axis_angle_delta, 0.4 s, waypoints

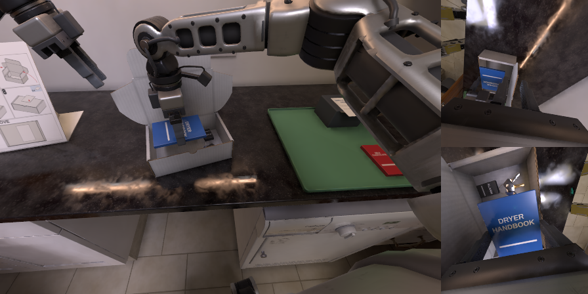R 487 -2 107, 0 0 -100, -100 -5 0, 100. L 558 153 231, 2 -32 -95, 100 4 0, 25. Base. Head -15 46. Camera 118 -22 393, 67 -18 -72, -26 -96 0

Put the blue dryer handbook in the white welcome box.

right position: 0.9 0.5 -3.7; rotation: 0.93 -0.33 0.15 0.2; gripper: 9.6
left position: 0.0 0.0 0.0
base: 0.0 0.0 0.0
head: 0.1 -0.1
